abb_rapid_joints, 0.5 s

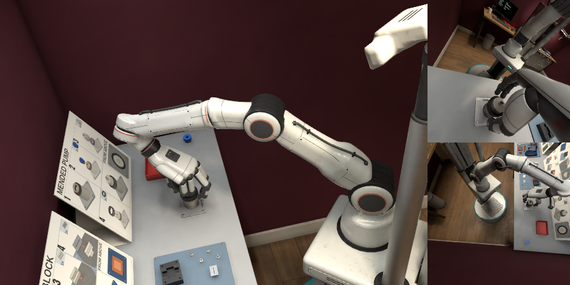R joints -19 46 58 -57 147 125, 593 165 67, 1 -1 -100, -97 -25 -1, 68, tips 21 22 177, 34 110 178, 9 111 178, -14 57 94, -31 55 85. Torso joints 423. Base. Camera -155 887 1069, 50 -60 -62, -82 -55 -14
MoveAbsJ [-18.7,45.6,58.4,-57.4,147.0,124.9], vmax, fine, tool0;
g_MoveTo 67.5;
Set_thumb [21.0,21.9,176.6];
Set_index [33.7,110.2,178.4];
Set_middle [9.1,111.2,177.9];
Set_ring [-14.1,57.1,94.0];
Set_little [-30.6,55.0,85.0];
Set_torso [423.0];
Set_base [0.0,0.0,0.0];

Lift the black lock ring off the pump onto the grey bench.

MoveAbsJ [-14.9,45.3,59.0,-44.5,143.1,142.4], vmax, fine, tool0;
g_MoveTo 67.4;
Set_thumb [21.0,21.4,176.6];
Set_index [33.7,110.0,178.4];
Set_ring [-14.1,57.2,93.7];
Set_little [-30.3,55.0,85.1];
